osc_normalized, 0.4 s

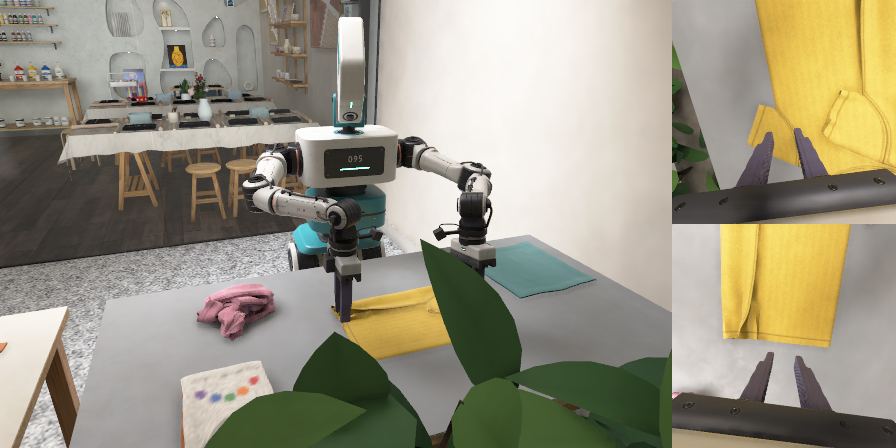R 600 -168 862, -1 0 -100, 100 1 -1, 36. L 658 154 861, 21 0 -98, -98 -2 -21, 36. Base. Camera 1483 -425 1478, -89 24 -38, 26 97 0

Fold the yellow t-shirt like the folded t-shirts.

[0.000, 0.000, 0.000, 0.000, 0.000, 0.000, 0.44, 0.000, 0.000, 0.000, 0.000, 0.000, 0.000, 0.44, 0.121, -0.001, -0.041]
